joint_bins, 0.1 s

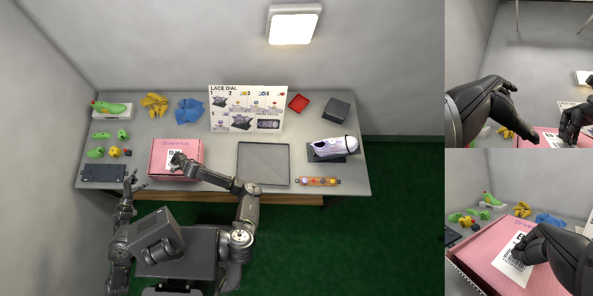R joints 46 13 -68 102 26 -59 81, 473 150 146, -10 61 -79, 99 17 1, 0, tips 12 39 103, 17 43 106, 4 41 105, -10 41 102, -23 43 92. L joints -41 18 24 130 -30 25 102, 370 277 218, 75 -62 -22, -54 -38 -75, 60, tips 13 10 103, 13 -87 104, 6 -37 62, -8 -34 55, -18 -33 50. Torso joints 760. Base. Camera 63 -214 1389, 37 8 -93, 4 -100 -7

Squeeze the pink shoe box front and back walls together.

128 129 129 134 128 123 130 0 127 122 130 128 134 130 127 133 130 128 130 129 127 132 128 128 128 128 128 128 128 128 190 128 128 128 128 128 128 128 128 128 128 128 128 128 128 128 128 128 128 128
